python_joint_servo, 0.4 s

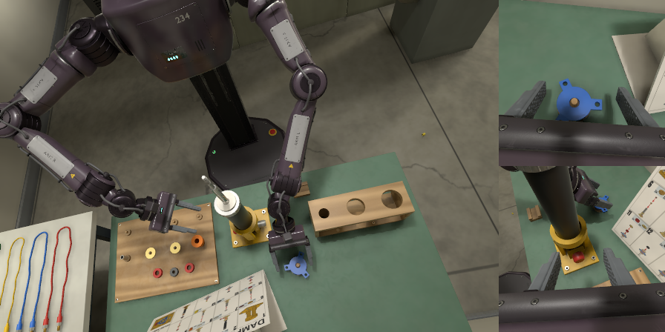R joints 81 64 -103 102 -27 15 -117, 532 -147 937, 29 69 -67, 92 -39 -1, 57. L joints 55 16 -92 50 -4 -29 -90, 717 93 767, 76 -7 -64, -10 -100 -1, 96. Torso joints 765. Base. Camera 816 132 1745, -44 -8 -89, 25 95 -21
right.servo_j([1.405, 1.111, -1.806, 1.783, -0.470, 0.268, -2.040])
right.gripper.move(0.057)
left.servo_j([0.953, 0.286, -1.604, 0.873, -0.074, -0.514, -1.565])
left.gripper.move(0.096)
torso.move(0.765)
base.move(0.000, 0.000, 0.000)

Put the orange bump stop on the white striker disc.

right.servo_j([1.243, 1.039, -1.866, 1.531, -0.308, 0.365, -2.154])
left.servo_j([0.954, 0.288, -1.603, 0.875, -0.074, -0.514, -1.565])
